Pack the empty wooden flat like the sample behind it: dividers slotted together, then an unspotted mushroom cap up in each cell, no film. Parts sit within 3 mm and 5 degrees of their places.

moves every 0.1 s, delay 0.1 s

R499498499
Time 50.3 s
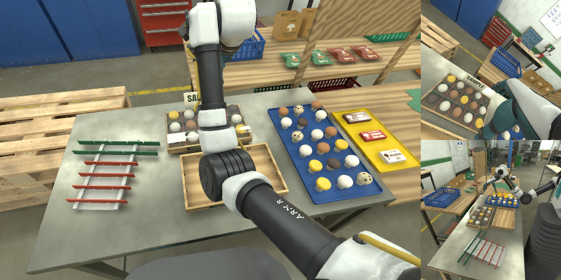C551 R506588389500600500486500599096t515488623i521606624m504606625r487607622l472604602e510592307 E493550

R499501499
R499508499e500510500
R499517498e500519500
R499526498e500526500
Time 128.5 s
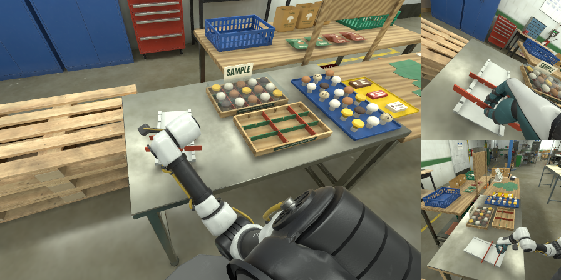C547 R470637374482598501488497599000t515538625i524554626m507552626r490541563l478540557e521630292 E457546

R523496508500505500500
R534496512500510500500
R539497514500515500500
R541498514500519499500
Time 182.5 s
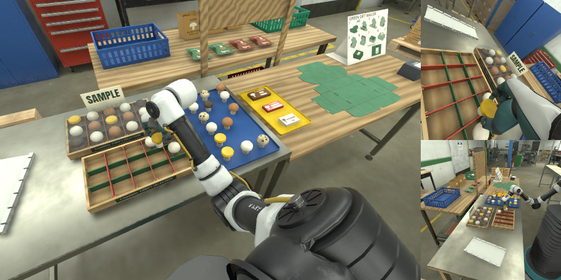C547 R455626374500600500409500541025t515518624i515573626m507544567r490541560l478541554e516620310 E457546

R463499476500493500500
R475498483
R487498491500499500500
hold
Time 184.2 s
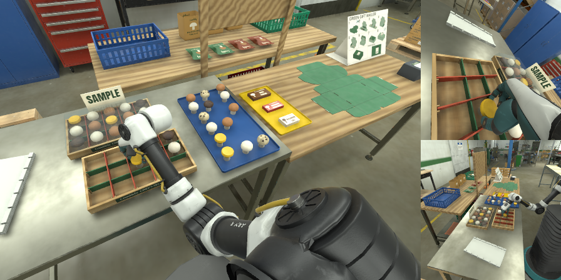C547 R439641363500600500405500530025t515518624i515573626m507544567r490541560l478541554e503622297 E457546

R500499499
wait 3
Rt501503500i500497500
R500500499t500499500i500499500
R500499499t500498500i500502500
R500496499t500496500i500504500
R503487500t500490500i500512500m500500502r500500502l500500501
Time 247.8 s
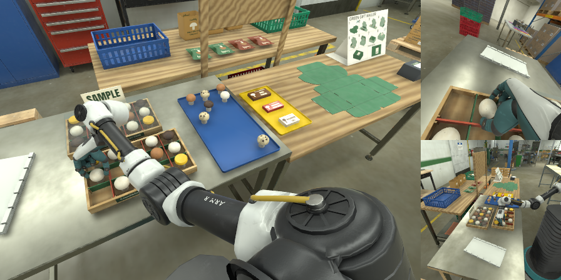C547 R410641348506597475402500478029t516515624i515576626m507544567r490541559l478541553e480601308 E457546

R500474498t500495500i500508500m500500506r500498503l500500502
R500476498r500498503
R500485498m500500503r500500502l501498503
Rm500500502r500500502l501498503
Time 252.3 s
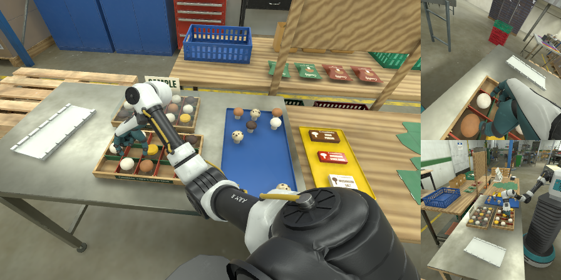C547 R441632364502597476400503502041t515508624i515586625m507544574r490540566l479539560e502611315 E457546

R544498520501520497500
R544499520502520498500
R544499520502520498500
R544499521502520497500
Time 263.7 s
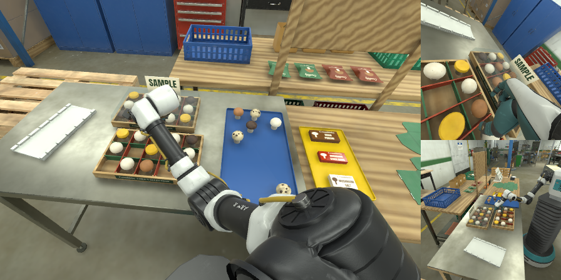C547 R456633395500600500453500588042t515508624i515586625m507544572r490542561l478541556e505616310 E457546

R549492522500517500500m500500502
R550497523500519500500r500500502l500500501
R549497523501520499500r500500502l500500501
R550498523501520499500
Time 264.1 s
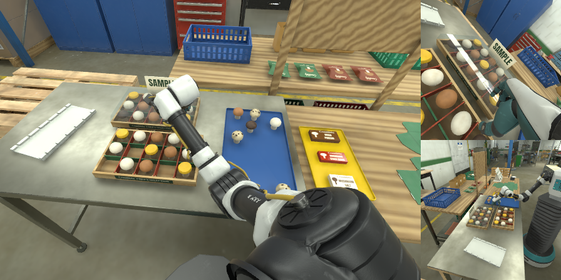C547 R475630404500600499474500597041t515508624i515585626m507544574r490541563l478540558e517615317 E457546

R550498523500520500500r500500502
R550498523500520500500r500499501l501499501
R550498522500520500500r500499501
R550498522500520499500r500499501
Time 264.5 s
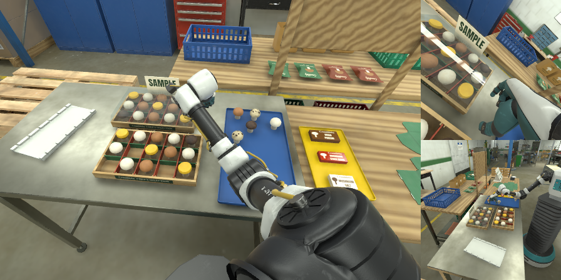C547 R496630414500600499503501600041t515508624i515585626m507544574r490541565l478540559e529612323 E457546

R549498523501519499500
R550497523501519499500
R550498523501519500500
R549500522500518500500
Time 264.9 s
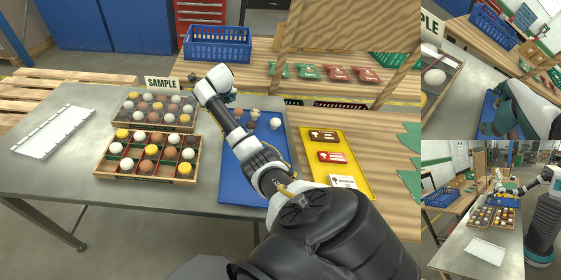C547 R516630424500600500530500595041t515508624i515585626m507544574r490540566l479539559e537606328 E457546

R546503520500515499500
R534507515501510499500
R520511508
R509508503
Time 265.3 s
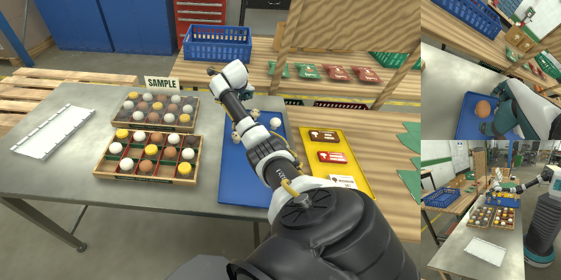C547 R533633432500600500547500588041t515508624i515585626m507544574r490540566l479539559e540600333 E457546

hold
hold
R499498498500500500500
hold
R500498498
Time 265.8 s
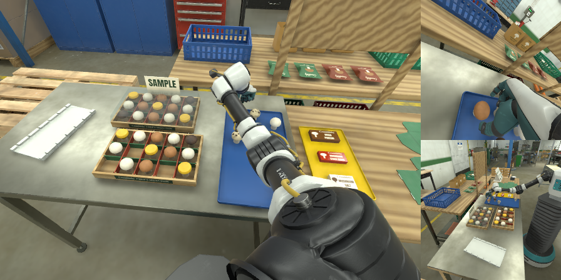C547 R534635433500600500548500588041t515508624i515585626m507544574r490540566l479539559e540600333 E457546

hold
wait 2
R500507499t500504500i500496500
R499516500501499500500
R499517499t500504500i500496500
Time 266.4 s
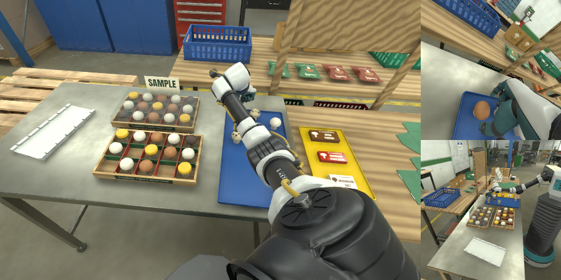C547 R534636433500600500548500588041t515509624i515585626m507544574r490540566l479539559e540600333 E457546

R500511499t500504500i500496500
R500504498i500495500
Rt500503500i500495500
Rt500504500i500495500
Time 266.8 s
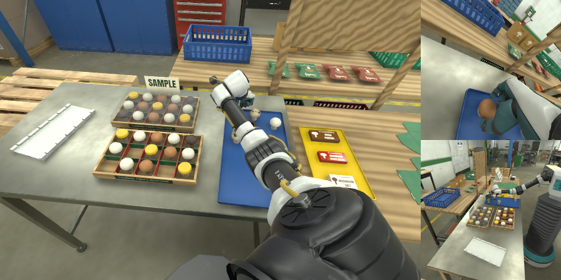C547 R534642434500600500547500588033t515514624i515579626m507544574r490540566l479539559e539602332 E457546

Ri500494500
Rt500504500i500494500
Rt501500500i500497500
R500497499t501504499i501496499m500500499r500500499
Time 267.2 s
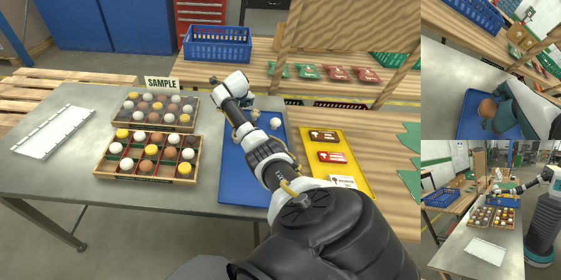C547 R534642434500600500547499588027t515516624i515573626m507544574r490540566l479539559e539602332 E457546

R500495499t501506499i501494498m500500497r500500497l500500497
R500487498t500508499i500493499
R499477497i500494499m500500497r500500497
R494467494m500500497r500500497l501501498
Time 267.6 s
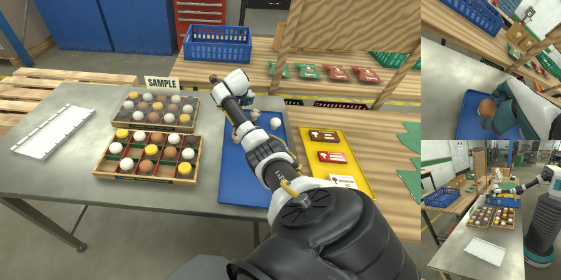C547 R534639433500600500547499588026t515517624i515572625m507544571r490540563l479539557e539601332 E457546

R486462488500498501500m500500497l501501498
R473469479500492500500m500500497r500501497l500501498
R462483471499487500500
R456494467499483500500
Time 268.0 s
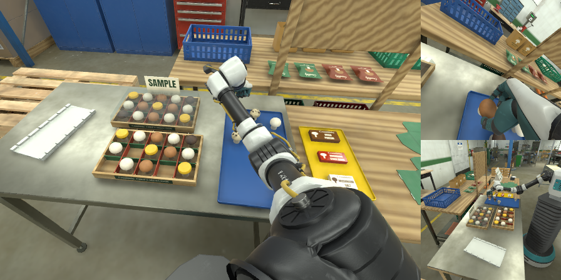C547 R526627428500600501540499591025t515518624i515572625m507544568r490541560l479540555e542601332 E457546

R457496468500481500500
R457498468500480500500
R457497469500480500500
R456497469499480500500
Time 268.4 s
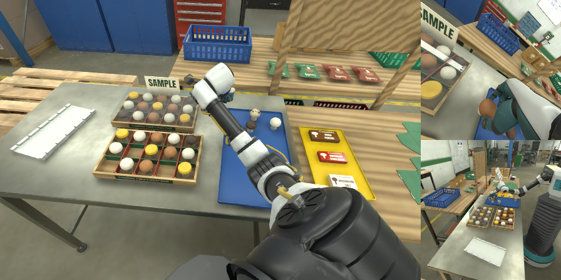C547 R508626415500600501515499599025t515518624i515572625m507544567r490541560l478540554e541609325 E457546

R455498470499480500500
R454498471500480500500
R454497472500481501500
R454496473500481501500
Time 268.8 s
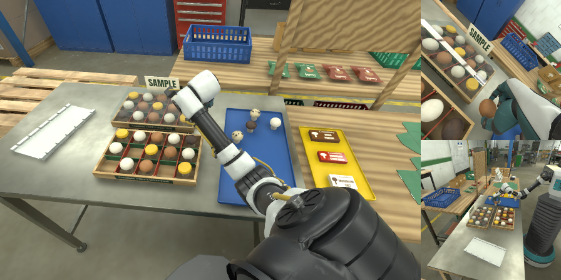C547 R490626403501600501487499599025t515518624i515572625m507544567r490541560l478540554e534615320 E457546

R453496475500480500500
R453497476500480500500
R452498476500480500500
R452497477500481500500
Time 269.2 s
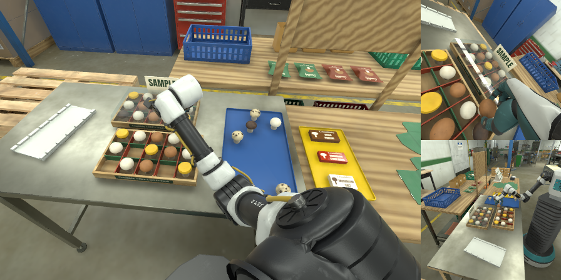C547 R471626393500600501460499592025t515518624i515572625m507544567r490541560l478540554e520618314 E457546

R452497478500481500500
R452497479500481500500
R452498479500481500500
R452498479500482500500
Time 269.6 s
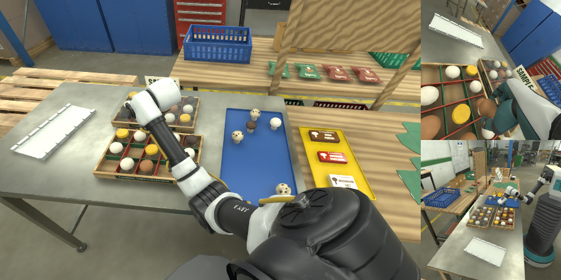C547 R451625385501600501436500577025t515518624i515572625m507544567r490541560l478540554e505617309 E457546

R453499480500485500500
R464502484500491501500
R475505488
R488504494500499500500
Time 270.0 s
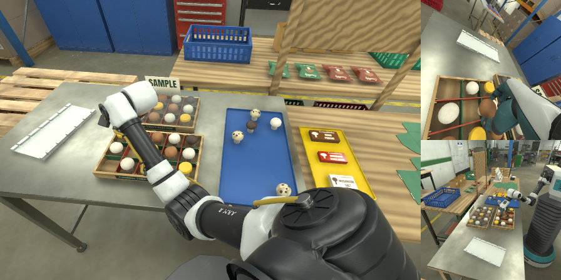C547 R435626378500600501423500564025t515518624i515572625m507544567r490541560l478540554e493613304 E457546

hold
R500498499
hold
hold
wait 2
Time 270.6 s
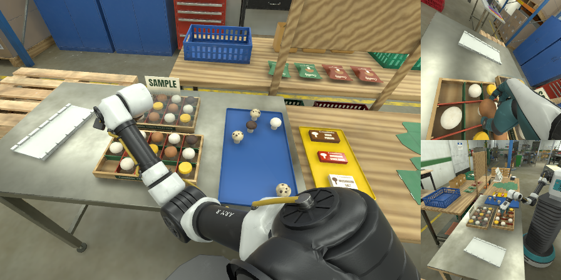C547 R432627377501600501423500564025t515518624i515572625m507544567r490541560l478540554e490613303 E457546

R501508498
R501519498
R501527498
R500528499
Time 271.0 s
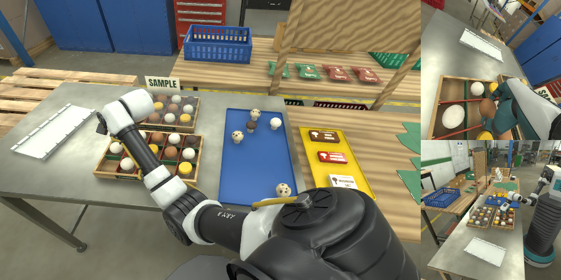C547 R433633377501600501423500564025t515518624i515572625m507544567r490541560l478540554e492614302 E457546

R500524498
R499515498
R499506498
R500501499
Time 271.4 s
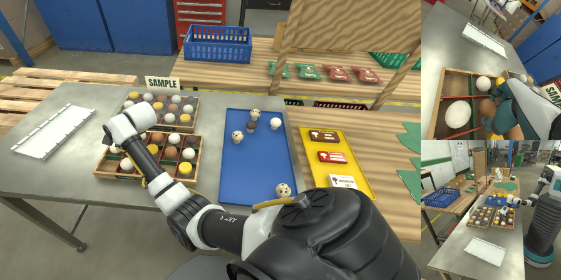C547 R432642377501600501423500564025t515518624i515572625m507544567r490541560l478540554e494617299 E457546

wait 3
Rt500503500i501497500
R500499499t500499500i500500501
Rt500498500i500502500
R500496499t500496500i500504500
R501486499t500490500i500512499m500500502r500500502l500500501
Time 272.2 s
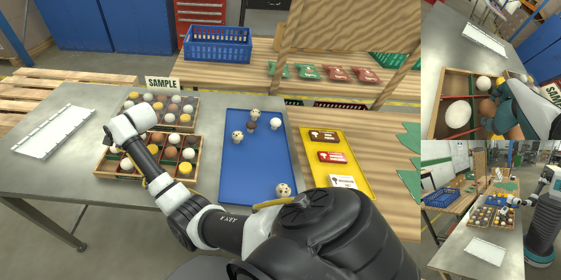C547 R433642377501600501423500564027t515517624i515573626m507544567r490541560l478540554e494617300 E457546

R506475500500501501500t500490500i500513500m500500504r500500503l501499503
R523474505500503501500t500494500i500509500m500500505r500500503l501498503
R542482510500506500500t500499500i500503500m500500504r500500503l501499503
R552490513500512499500m500500503l500500502
